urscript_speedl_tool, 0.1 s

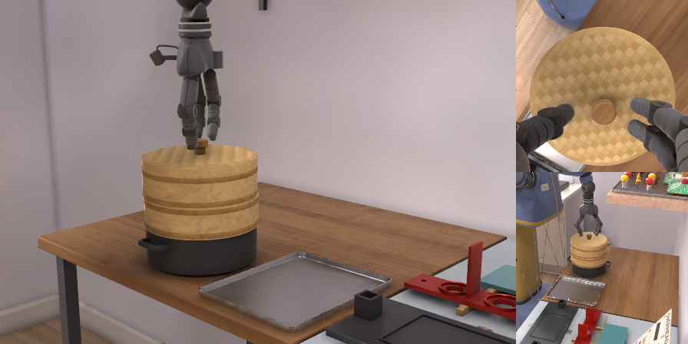R -113 218 1308, 1 100 2, 19 -2 98, 66, tips 0 -45 177, 15 44 179, -15 43 178. Base. Camera 471, 0 22 98, 100 1 0

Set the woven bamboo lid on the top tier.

speedl(in_tool([0.029, -0.040, -0.183, 0.00, 0.00, 0.00]), a=5)
rq_move(103)
set_thumb([0.000, 0.000, 0.000])
set_index([0.000, 0.000, 0.000])
set_middle([0.000, 0.000, 0.000])
set_base([0.000, 0.000, 0.00])
